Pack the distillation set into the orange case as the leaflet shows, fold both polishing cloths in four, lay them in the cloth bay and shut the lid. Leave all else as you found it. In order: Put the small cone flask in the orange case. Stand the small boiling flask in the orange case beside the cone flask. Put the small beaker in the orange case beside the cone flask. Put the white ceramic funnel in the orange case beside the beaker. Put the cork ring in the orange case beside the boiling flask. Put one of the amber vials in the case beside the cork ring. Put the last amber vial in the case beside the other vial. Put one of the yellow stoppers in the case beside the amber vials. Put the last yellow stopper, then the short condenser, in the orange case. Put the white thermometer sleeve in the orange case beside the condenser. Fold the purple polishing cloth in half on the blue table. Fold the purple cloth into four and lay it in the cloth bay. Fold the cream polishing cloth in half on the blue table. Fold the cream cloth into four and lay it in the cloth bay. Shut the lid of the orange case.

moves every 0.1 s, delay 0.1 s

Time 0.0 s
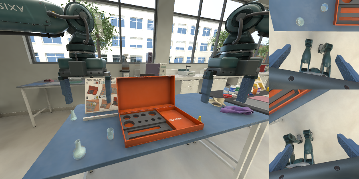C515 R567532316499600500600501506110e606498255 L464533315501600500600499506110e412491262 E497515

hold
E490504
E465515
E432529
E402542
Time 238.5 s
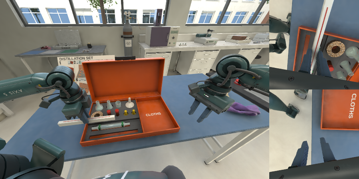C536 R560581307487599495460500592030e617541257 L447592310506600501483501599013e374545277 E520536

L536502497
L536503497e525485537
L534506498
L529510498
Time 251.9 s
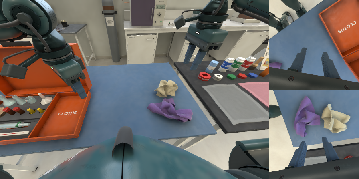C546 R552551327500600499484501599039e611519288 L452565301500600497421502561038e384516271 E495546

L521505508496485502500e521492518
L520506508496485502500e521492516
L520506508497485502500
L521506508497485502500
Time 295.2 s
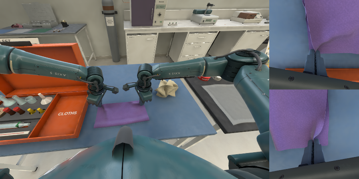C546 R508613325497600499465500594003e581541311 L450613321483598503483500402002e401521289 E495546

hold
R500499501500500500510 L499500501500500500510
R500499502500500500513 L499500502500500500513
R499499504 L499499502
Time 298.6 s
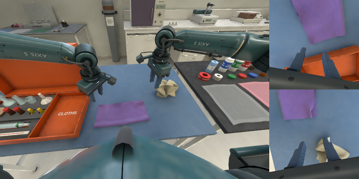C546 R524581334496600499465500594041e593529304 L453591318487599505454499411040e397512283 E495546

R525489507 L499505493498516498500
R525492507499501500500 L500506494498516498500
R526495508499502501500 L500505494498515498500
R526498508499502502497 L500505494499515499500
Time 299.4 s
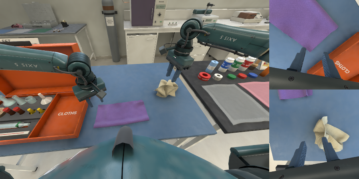C546 R545577340492600497468500595038e606529295 L453596312495600505418499442040e391516280 E495546

R526502509499502503500 L500510494499515498500
R526502509499502503497 L500514494499516497500
R526502508499502502500 L499517494498516497500
R526502508499502502500 L499518496498515497500e495508499
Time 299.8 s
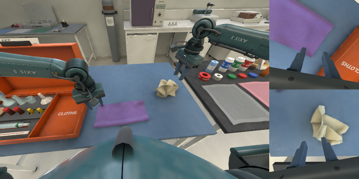C546 R556577344488599496471500596035e611531290 L453600310500600504407502463040e388520279 E495546

R525502509499502503500 L499518497499515497500
R525502509499502503500 L499517497499515497500
R520502507 L499514497499512498500
R513501504500501501500 L499509498499508499500
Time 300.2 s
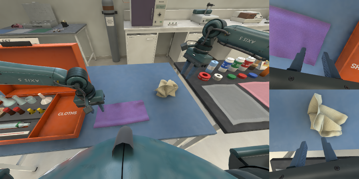C546 R567578348484599495474500596035e614532287 L452608309505600502401505484040e386524278 E495546

R507500502 L499505500
R502500501500501500500 L500502500500501500500
L500500500
hold
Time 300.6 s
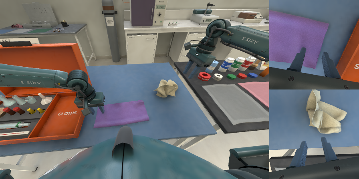C546 R569579349483598495475500597035e615533286 L452610308506600501401506489040e386526278 E495546

hold
hold
L500502500
L500504500
L500507499
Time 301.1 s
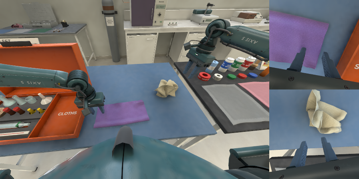C546 R569579349483598495475500597035e615533287 L452610308505600501401506489040e386526279 E495546

L500508499500501499500
L499507500
L499505500
hold
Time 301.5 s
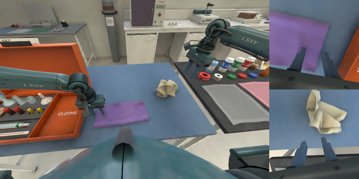C546 R569579349483598495475500597035e615533287 L452613308506600501401506490040e386528279 E495546

hold
hold
L500502500
L500504500
hold
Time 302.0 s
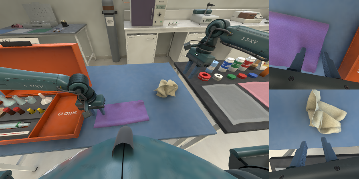C546 R569579349483598495475500597035e615533287 L452614308506600501401506490040e386528279 E495546

L500501500
hold
hold
L500502500
L500504500
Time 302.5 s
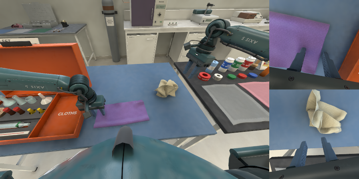C546 R569579349483598495475500597035e615533287 L452615308506600501401506490040e386529279 E495546

L500504500
hold
hold
L500503501
L500504501
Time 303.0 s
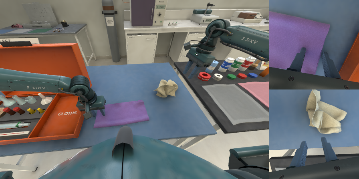C546 R569579349483598495475500597035e615533287 L452616308506600501401506490040e386529279 E495546

L500505501
hold
hold
hold
L500504501500500499497
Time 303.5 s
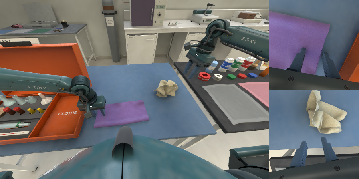C546 R569579349483598495475500597035e615533287 L452616308506600501401506490040e386529280 E495546

L501503501500500499495
hold
L503503500500500499496
hold
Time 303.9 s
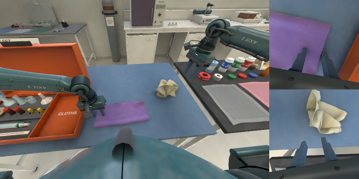C546 R569579349483598495475500597035e615533287 L452616308506600500401506490033e387529280 E495546

R500500500 L502503500500500499496
L502503500
L502503500500500500496
hold
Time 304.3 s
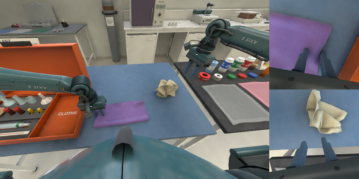C546 R569579349483598495475500597035e615533287 L453616308506600501401506490025e387529280 E495546

L501503500500500500496
L501503500
L501503500500500500497
hold
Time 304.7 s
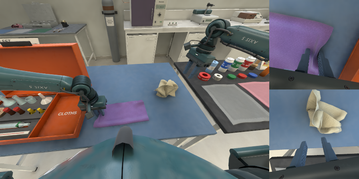C546 R569579349483598495475500597035e615533287 L454616308507600501401507490018e387529281 E495546

L500503500500500500496
L501503500
L501503500499500500496
hold
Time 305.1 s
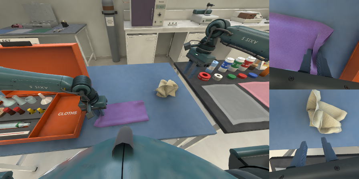C546 R569579349483598495475500597035e615533287 L454616308507600501401507490011e387529281 E495546

L500503500500500501497
L501503500
L501503499500500500497
L501503499
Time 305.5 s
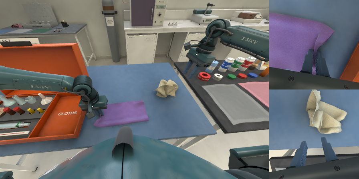C546 R569579349483598495475500597035e615533287 L454616309506600501401506490006e388529281 E495546

L502503500
hold
hold
hold
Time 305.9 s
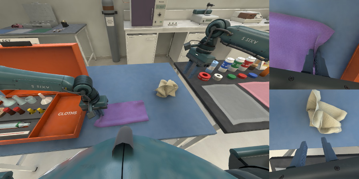C546 R569579349483598495475500597035e615533287 L455616309506600501401507490006e388529282 E495546

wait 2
L502499499
L503495499
L504488500500500500490e504491501
L505483501
L505482501
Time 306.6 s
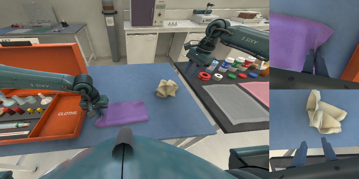C546 R569579349483598495475500597035e615533286 L456613308506600501401507490006e389528282 E495546

L505482500
L506482500
L506481499499499501500
L507478499
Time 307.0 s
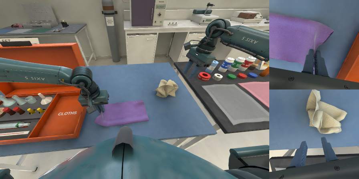C546 R569579349483598495475500597035e615533287 L458606308507600501401507490005e389524281 E495546

L508475500500500502500
L509473500
L509474499500500502500
L508474499499500502500
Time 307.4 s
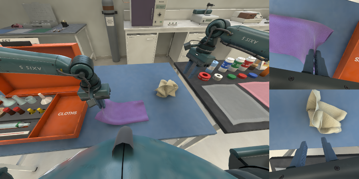C546 R569579349483598495475500597035e615533287 L461595308504600500401504489005e392519282 E495546

L508474499499500502500e509483500
L508473499500500502500
L507473499
L505473499500500501500
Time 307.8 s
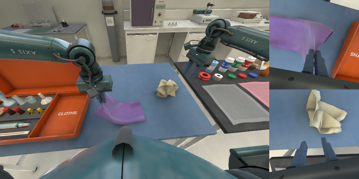C546 R569579349483598495475500597035e615533287 L465584308502600500401502489005e395512282 E495546

L504473499
L502472498500501501500
L501472498
L499473498
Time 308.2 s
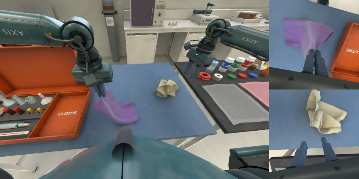C546 R569579349483598495475500597035e615533287 L467572307500600500401500490005e397507280 E495546

L498473498
L496473498
L495473498
L492475497e496490489
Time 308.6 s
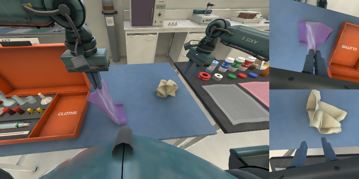C546 R569578349483598495475500597035e615533287 L466560306500600500400500490005e396503277 E495546

L489477497
L485480497
L483484497499499500500
L481488497
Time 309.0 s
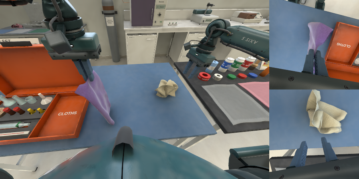C546 R569579349483598495475500597035e615533287 L461551305500600500400500490005e393500272 E495546

L479490496
L479492496
L478492496
L478493497
